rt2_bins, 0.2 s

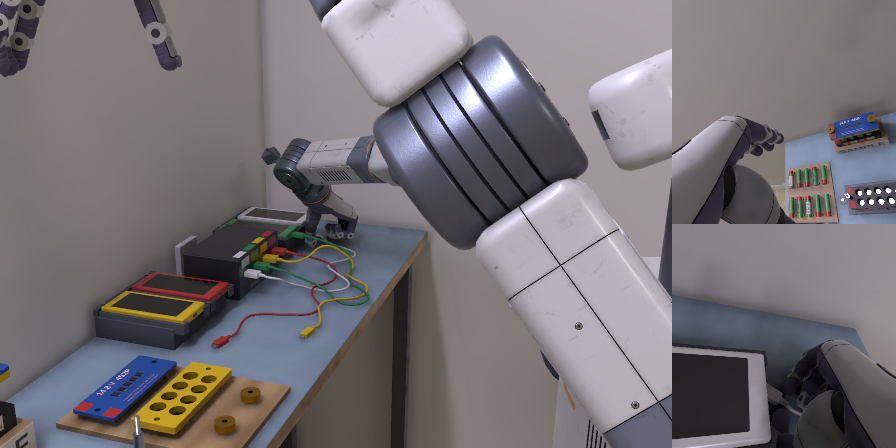R 333 -895 795, 13 -16 -98, -76 -65 0, 7, tips 18 31 106, 18 63 108, 6 43 74, -10 40 66, -21 39 60. L 528 -49 1260, 0 0 -100, -100 0 0, 96, tips 15 12 123, 21 -106 124, 4 -106 125, -13 -107 122, -28 -104 102. Base. Camera 364 593 1337, -3 -95 -32, -100 4 0

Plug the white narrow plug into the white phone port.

0 128 128 128 128 128 128 241 128 130 128 128 127 128 128 128 128 128 128 128 128 128 128 128 128 128 128 128 128 0 128 128 128 128 128 128 128 128 128 128 128 128 128 128 128 128 128 128
